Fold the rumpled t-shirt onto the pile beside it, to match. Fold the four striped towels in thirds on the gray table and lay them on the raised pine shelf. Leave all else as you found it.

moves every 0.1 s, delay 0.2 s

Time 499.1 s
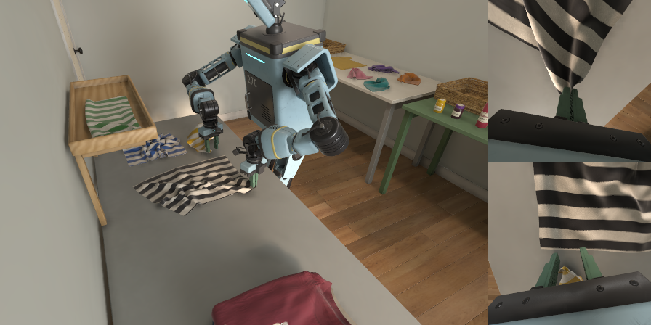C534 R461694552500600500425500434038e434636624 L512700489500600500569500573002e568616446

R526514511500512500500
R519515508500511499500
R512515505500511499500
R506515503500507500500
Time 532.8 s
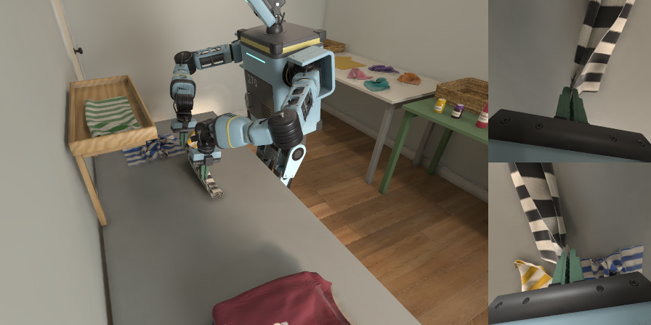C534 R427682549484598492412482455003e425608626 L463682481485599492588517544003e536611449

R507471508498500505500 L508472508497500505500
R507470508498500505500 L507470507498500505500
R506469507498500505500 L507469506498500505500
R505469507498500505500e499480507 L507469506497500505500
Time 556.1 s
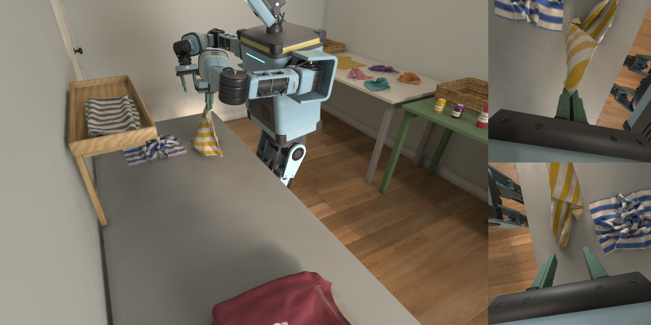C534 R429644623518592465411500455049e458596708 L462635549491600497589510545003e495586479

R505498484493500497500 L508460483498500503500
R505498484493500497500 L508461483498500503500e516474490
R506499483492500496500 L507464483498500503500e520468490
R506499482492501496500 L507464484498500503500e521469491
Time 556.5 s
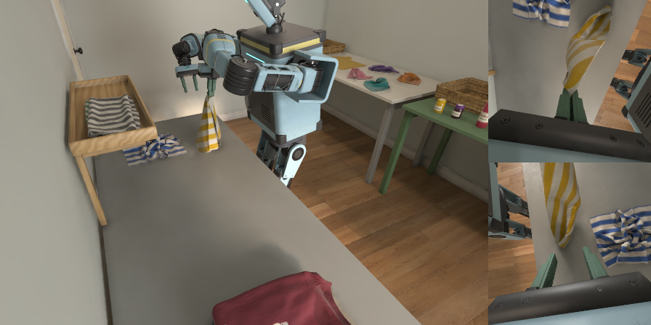C534 R431642616523587456411500455049e457596707 L466617541487599494588515545002e502575474

R507499481492500496500 L507464484498500504500e523470492
R508500481493500496500 L507465484498500504500e525471492
R508500480493500496500 L507466483498499503500e523476493
R509499479492500496500 L508466483498499503500e522480494
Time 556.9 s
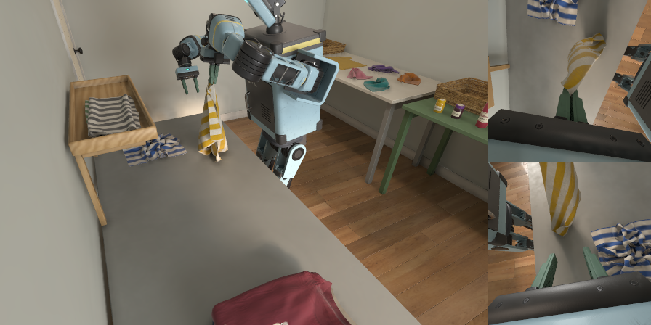C534 R434642608528579446411500455049e455597705 L470601534482598491587520544002e512561470

R509500478492500496500 L507467484498500503500e525478495
R509499478492500497500 L507467484498500504500e526479495
R510500478492500497500e492500493 L508468484498500504500e527480496
R511501477493500496500 L508470483498500504500e526482497
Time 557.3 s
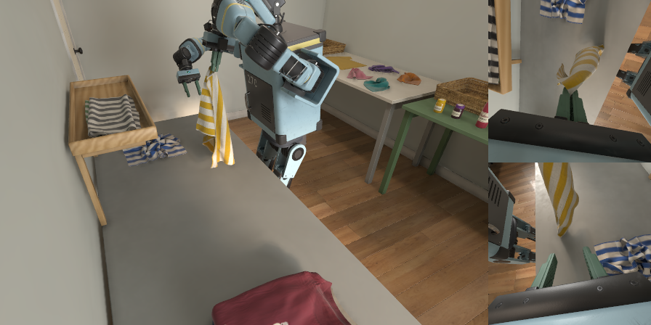C534 R438642599532571437411500455049e452598702 L473586527477597489586526544002e522552468

R511500476493500496500 L508469483498500504500e525484498
R512501475492500496500 L508471483498500503500e525485499
R510500477492501497500 L507472485498500503500e525485500
R507501486 L505483491499500502500
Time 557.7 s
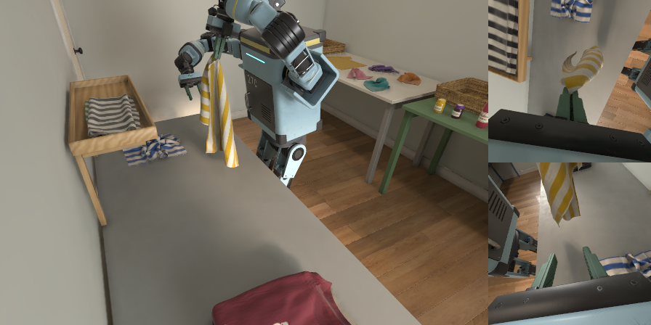C534 R442642589536562430411500454049e447599698 L477573520472595486585531543002e533545467

R503501495499500499500
hold
L499500500
hold
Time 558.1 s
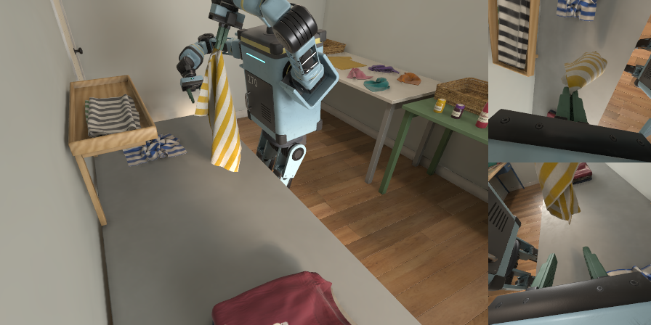C534 R445643584537557427411500455049e446600697 L479567517470594485584534543002e537543467

hold
hold
hold
hold
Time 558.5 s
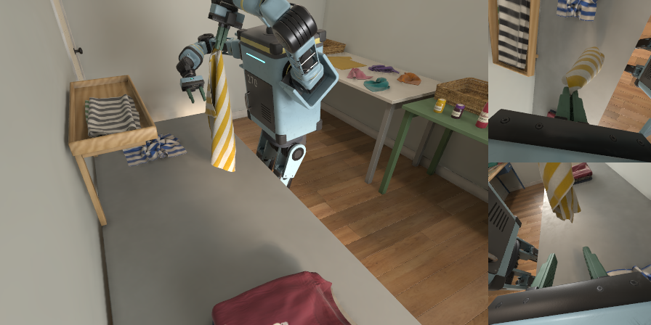C534 R445642584537557427411500455049e446600697 L479567517470594485584534542002e537543467

hold
hold
hold
hold
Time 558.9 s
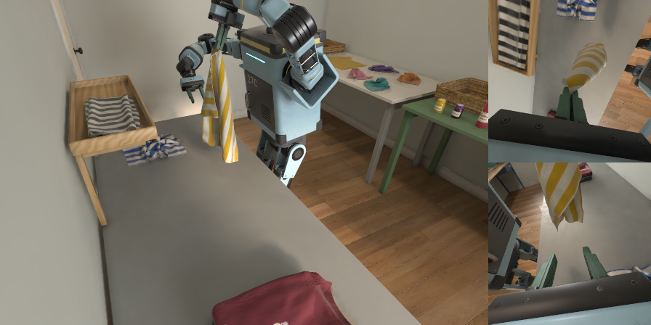C534 R445642584537557427411500455049e446600697 L479567517470594485584534543002e537543467

hold
hold
hold
hold
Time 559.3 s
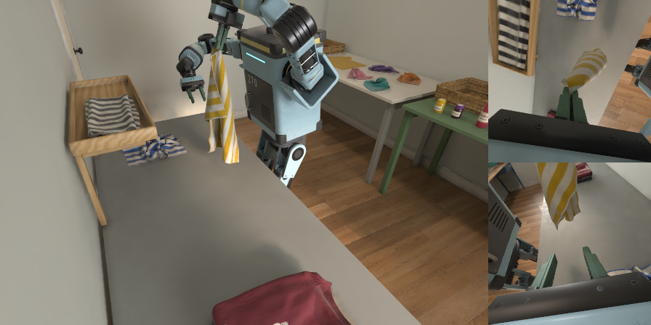C534 R445642584537557427411500455049e446600697 L479567517470594485584534543002e537543467

hold
hold
hold
hold
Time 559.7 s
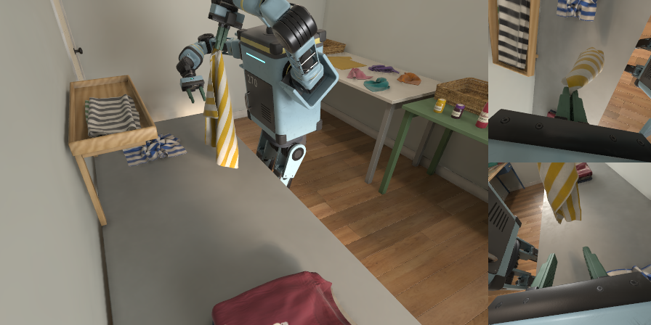C534 R445642584537557427411500455049e446600697 L479567517470594485584534543002e537543467

hold
hold
hold
hold
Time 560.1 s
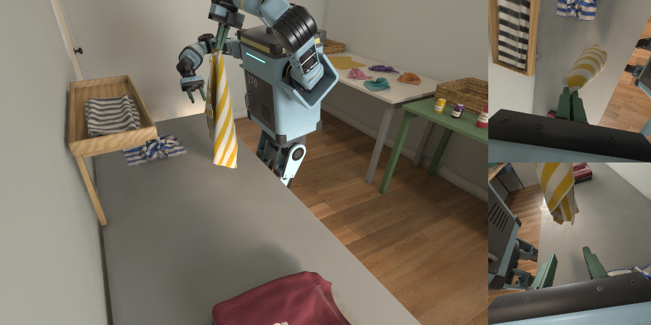C534 R445642584537557427411500455049e446600697 L479567517470594485584534543002e537543467

hold
hold
hold
hold
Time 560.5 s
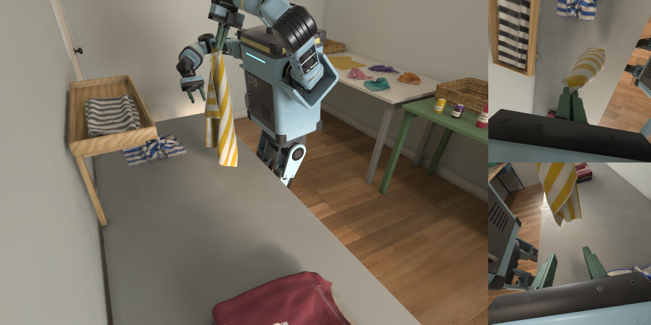C534 R445642584537557427411500455049e446600697 L479567517470594485584534543002e537543467

hold
hold
hold
hold
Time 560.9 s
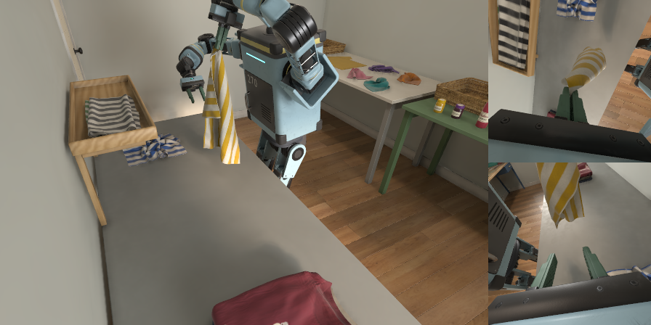C534 R445642584537557427411500455049e446600697 L479567517470594485584534543002e537543467

hold
hold
hold
hold
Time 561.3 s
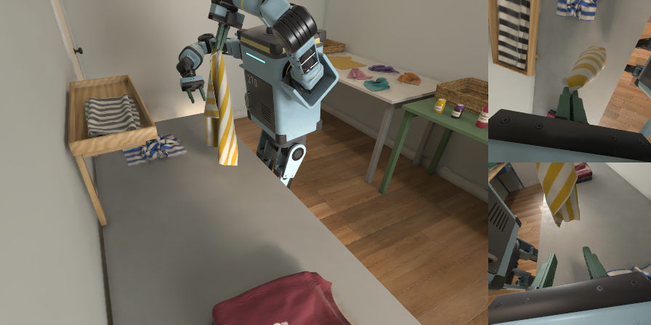C534 R445642584537557427411500455049e446600697 L479567517470594485584534543002e537543467

hold
hold
hold
hold
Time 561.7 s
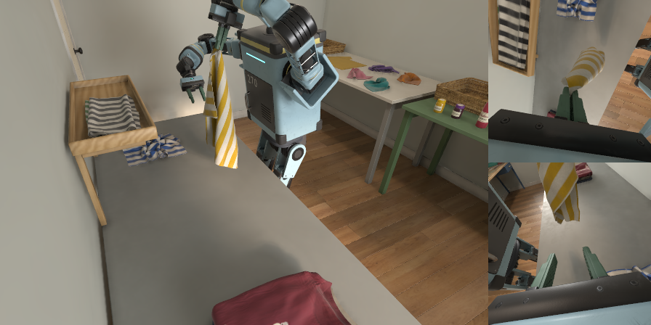C534 R445642584537557427411500455049e446600697 L479567517470594485584534543002e537543467

hold
hold
hold
hold
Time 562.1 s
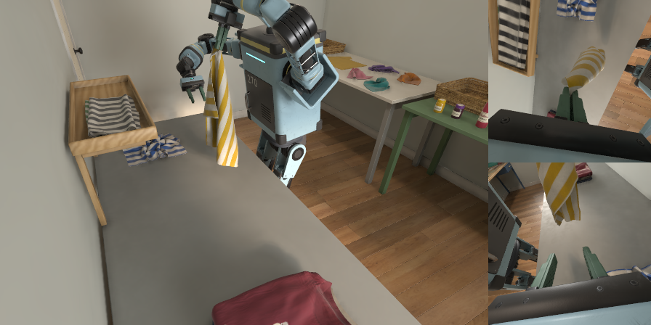C534 R445642584537557427411500455049e446600697 L479567517470594485584534543002e537543467

hold
hold
hold
hold
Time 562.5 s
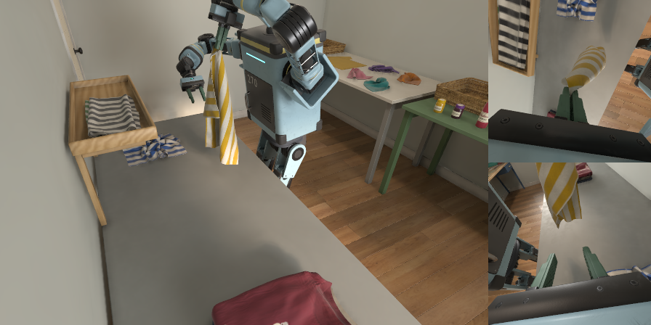C534 R445642584537557427411500455049e446600697 L479567517470594485584534543002e537543467

hold
hold
hold
hold
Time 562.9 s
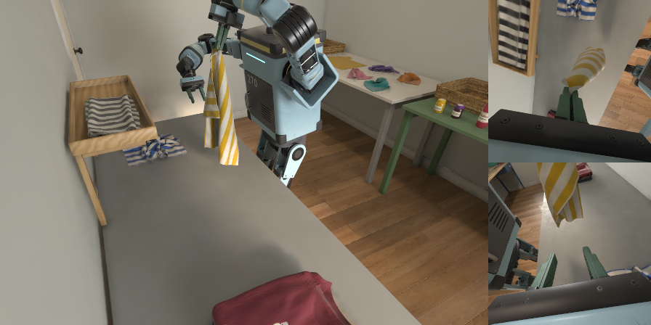C534 R445642584537557427411500455049e446600697 L479567517470594485584534543002e537543467

hold
hold
hold
hold
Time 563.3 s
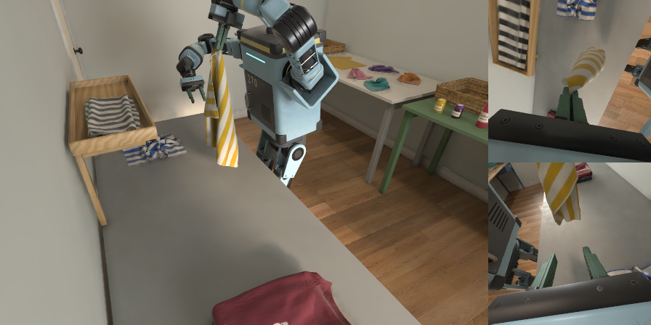C534 R445642584537557427411500455049e446600697 L479567517470594485584534543002e537543467

hold
hold
hold
hold
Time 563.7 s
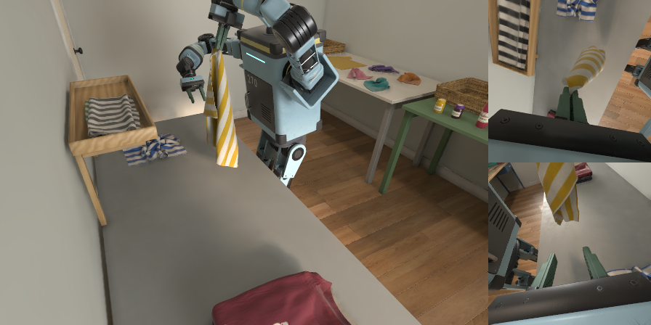C534 R445642584537557427411500455049e446600697 L479567517470594485584534543002e537543467

hold
hold
hold
hold
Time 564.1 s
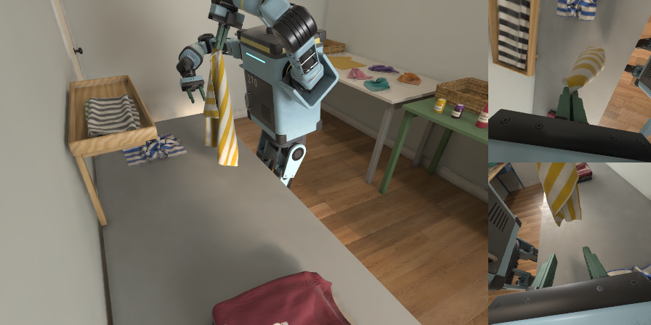C534 R445642584537557427411500455049e446600697 L479567517470594485584534543002e537543467

hold
hold
hold
hold
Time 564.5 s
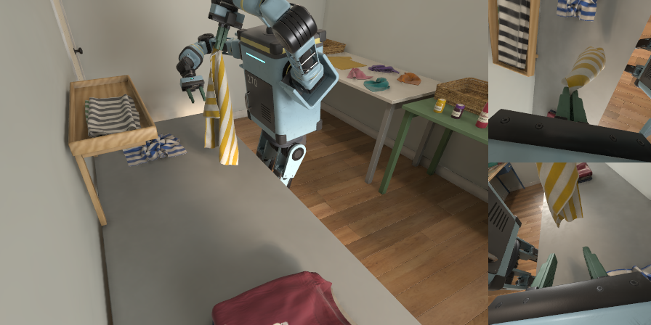C534 R445642584537557427411500455049e446600697 L479567517470594485584534543002e537543467

hold
hold
hold
hold
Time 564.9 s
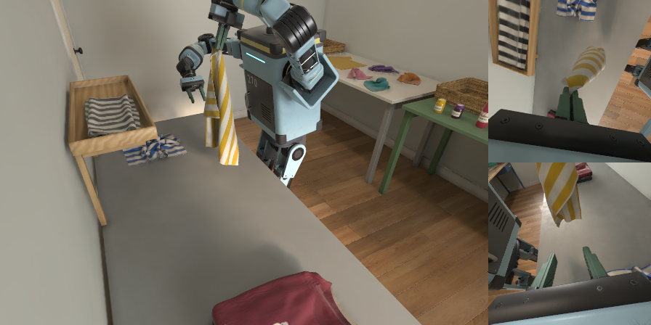C534 R445642584537557427411500455049e446600697 L479567517470594485584534543002e537543467

hold
hold
hold
hold
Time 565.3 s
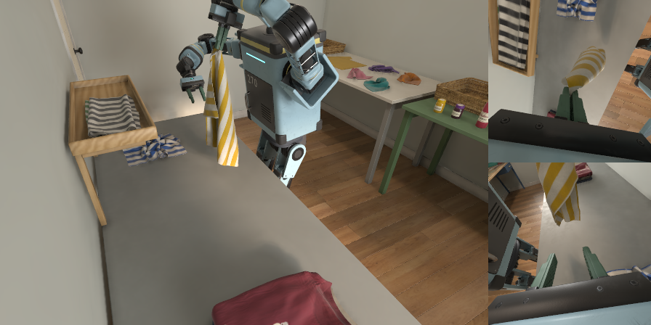C534 R445642584537557427411500455049e446600697 L479567517470594485584534543002e537543467

hold
hold
hold
hold
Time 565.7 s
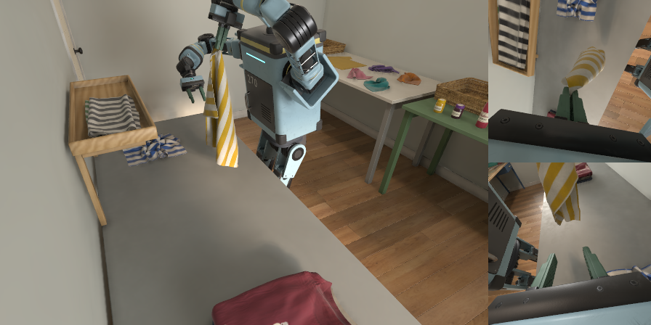C534 R445642584537557427411500455049e446600697 L479567517470594485584534543002e537543467

hold
hold
hold
hold
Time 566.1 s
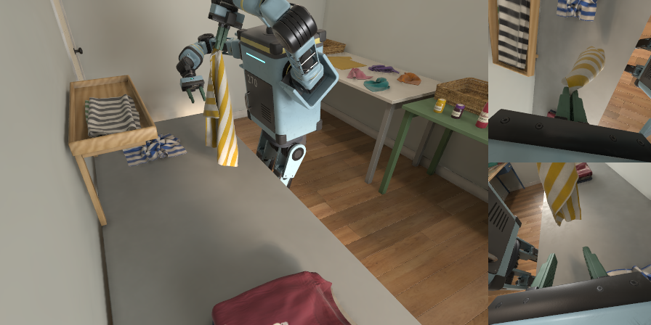C534 R445642584537557427411500455049e446600697 L479567517470594485584534543002e537543467

hold
hold
hold
hold
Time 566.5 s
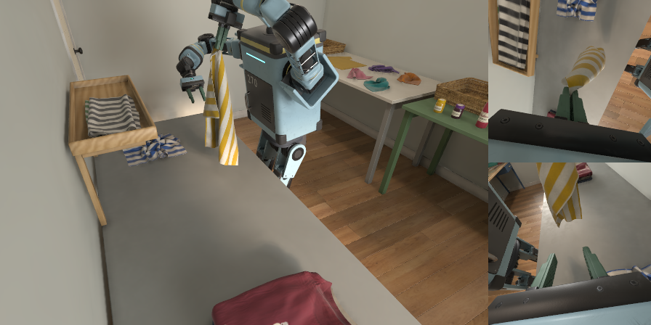C534 R445642584537557427411500455049e446600697 L479567517470594485584534543002e537543467

hold
hold
hold
hold
hold
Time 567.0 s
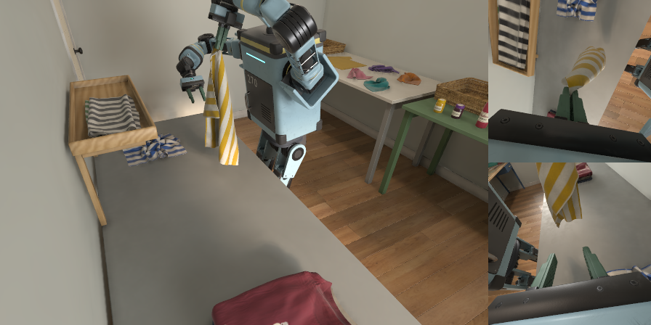C534 R445642584537557427411500455049e446600697 L479567517470594485584534543002e537543467

hold
hold
hold
hold
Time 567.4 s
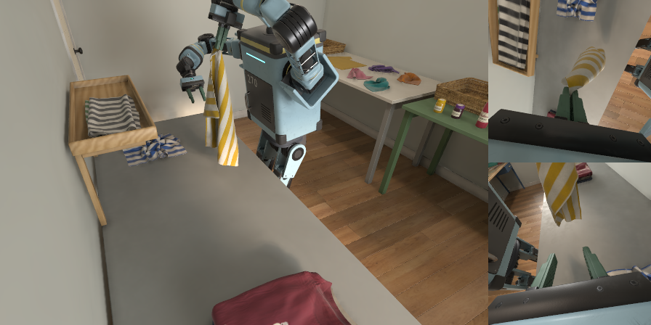C534 R445642584537557427411500455049e446600697 L479567517470594485584534543002e537543467

hold
hold
hold
hold
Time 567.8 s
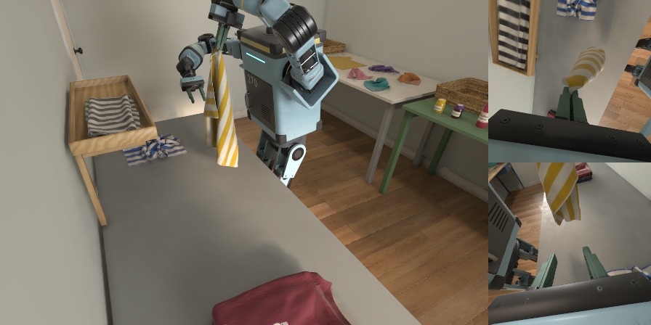C534 R445642584537557427411500455049e446600697 L479567517470594485584534543002e537543467

hold
hold
hold
hold
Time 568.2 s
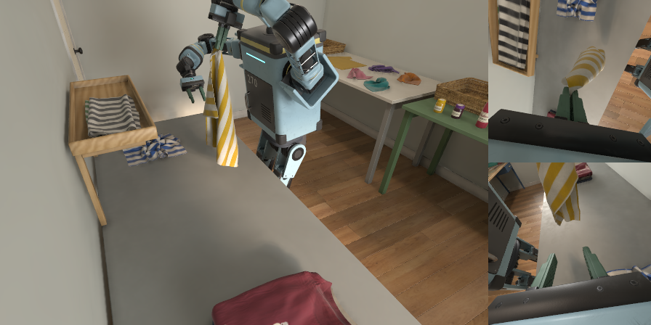C534 R445642584537557427411500455049e446600697 L479567517470594485584534543002e537543467

hold
hold
hold
hold
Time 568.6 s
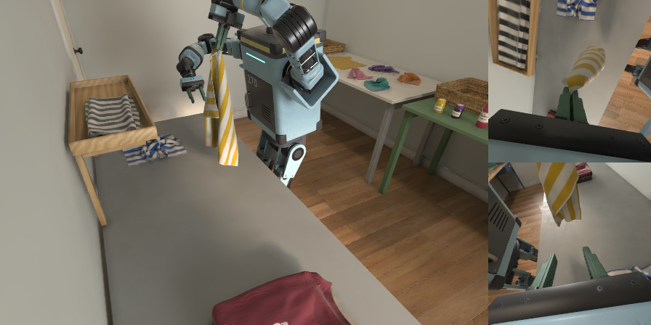C534 R445642584537557427411500455049e446600697 L479567517470594485584534543002e537543467

hold
hold
hold
R499494497499500500500 L497500500502493501500
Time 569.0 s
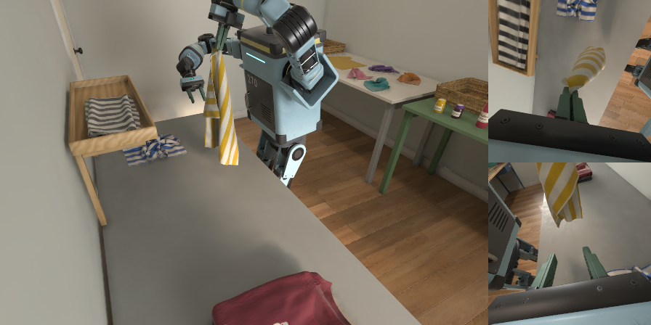C534 R445642584537557427411500455049e446600697 L479567517470594485584534543002e537543467

R499488495498501500500 L494500499504487502500
R499486494 L492500499505485503500
R499488494499501499500 L492500499505484503500
R499488494498501499500 L493500499504484502500
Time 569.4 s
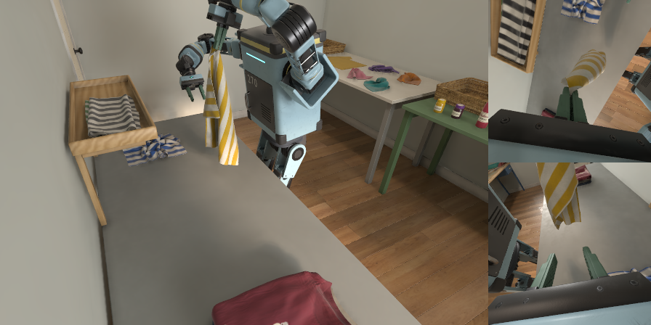C534 R444639582536556426410499456049e445600696 L476567517470594485576533556002e537543468

R499488494498502499500 L493500499504484502500
R500489494 L493500499505485502500
R500490493499501499500 L493500499505485503500e501496503
R500491493498501499500 L493500499505484503500e501495504
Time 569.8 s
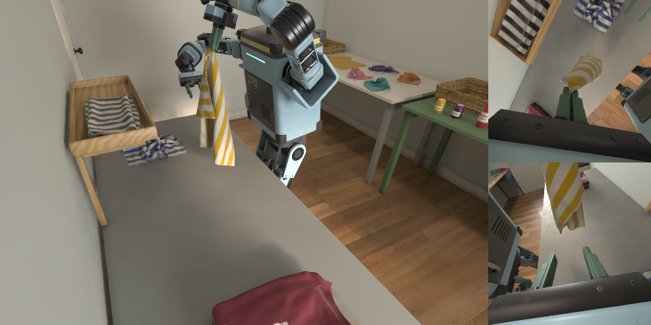C534 R444634580536554424409500458049e444599695 L473567516470594484559531574002e536542469

R499491493498501499497 L494500499505484502500e499496504
R500491494498501500500 L494500500505485502500e499497503
R500492494498501500500 L493501499505485502500
R500492494499501499500 L494500499505485502500
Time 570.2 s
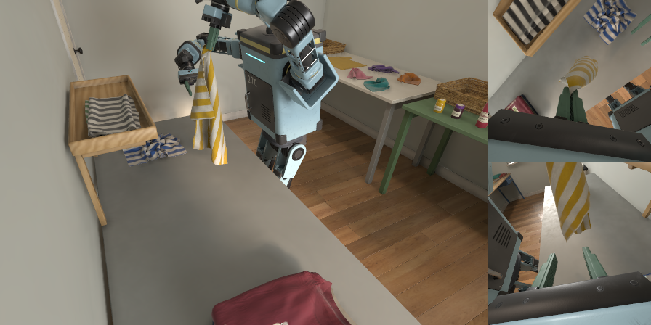C534 R444630577535552422409500459046e443598694 L471567516471594484539527588003e536540471

R500493493499502499500 L494500499505485502500
R501493493498502500500 L494500499504484503500
R501494493498501500500 L494501499504484503500
R500495494498501499500 L494500499505485502500
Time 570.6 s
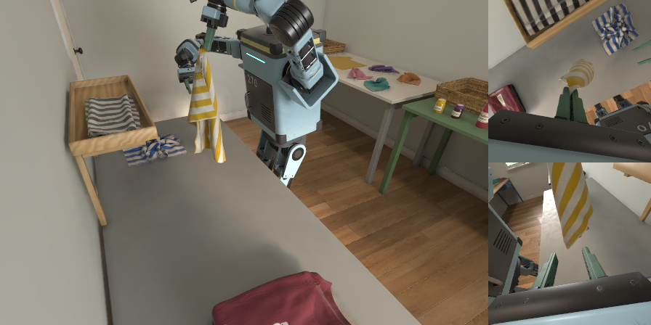C534 R444626574534550420408499461046e442598693 L468568515471594484517521596003e535539472

R500495493499501499497 L494500499505485502500
R501495493499501499500 L494501499505484502500e499496504
R502495493498501500500 L494500499505484502500e500495505
R502496494498501500500 L495500499505485502500
